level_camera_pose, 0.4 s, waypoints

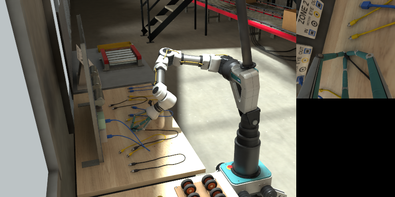R -152 974 1645, -74 67 11, 66 75 -10, 11, tips 0 -11 199, 11 4 199, -11 4 199. Base. Camera 986, -3 43 90, 100 7 0
R462743661426567511566575490011t500500500i500500500m500500500 B500500500

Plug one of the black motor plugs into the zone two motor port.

R461740662426567511566574490000t500511496i486495495m513495495
